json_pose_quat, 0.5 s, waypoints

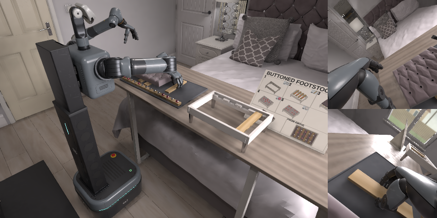R 607 -195 24, 8 1 -100, 8 -100 0, 34, tips 17 23 123, 26 73 124, 6 74 124, -15 73 121. L 529 207 297, 0 0 -100, -100 -8 0, 96, tips 17 13 122, 29 -106 123, 6 -107 125, -18 -107 121. Base. Camera -467 -1115 767, 59 58 -56, 69 -72 -2
{"right": {"position": [0.607, -0.195, 0.024], "rotation": [0.003, -0.998, -0.042, -0.038], "gripper": 0.034, "thumb": [0.017, 0.023, 0.123], "index": [0.026, 0.073, 0.124], "middle": [0.006, 0.074, 0.124], "ring": [-0.015, 0.073, 0.121]}, "left": {"position": [0.529, 0.207, 0.297], "rotation": [0.001, 0.735, -0.678, 0.001], "gripper": 0.096, "thumb": [0.017, 0.013, 0.122], "index": [0.029, -0.106, 0.123], "middle": [0.006, -0.107, 0.125], "ring": [-0.018, -0.107, 0.121]}, "base": [0.000, 0.000, 0.000]}

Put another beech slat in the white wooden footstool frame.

{"right": {"position": [0.607, -0.199, 0.048], "rotation": [0.006, -0.998, -0.041, -0.038], "gripper": 0.019, "thumb": [0.021, 0.057, 0.111], "index": [0.024, 0.051, 0.118], "middle": [0.006, 0.065, 0.122], "ring": [-0.015, 0.066, 0.119]}, "left": {"position": [0.529, 0.206, 0.297]}}
